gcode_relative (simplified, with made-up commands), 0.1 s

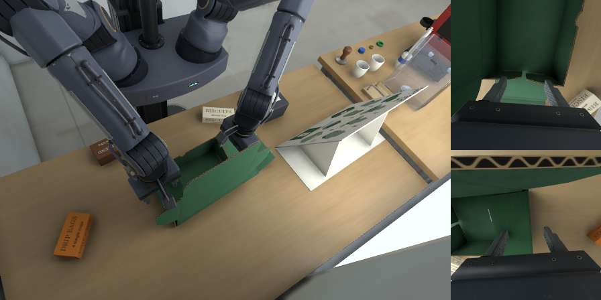R 493 -202 108, -1 8 -100, 9 -99 -8, 70. L 466 39 82, 1 -13 -99, -99 -11 1, 75. Base. Camera 766 -285 817, -37 37 -85, 51 85 15

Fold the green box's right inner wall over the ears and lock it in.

T1 G91 G1 X-0.4 Y5.4 Z-7.9 A-1.0 B-0.2 C0.4 S63.4
T2 G91 G1 X0.0 Y0.0 Z0.0 A0.0 B0.0 C0.0 S75.8
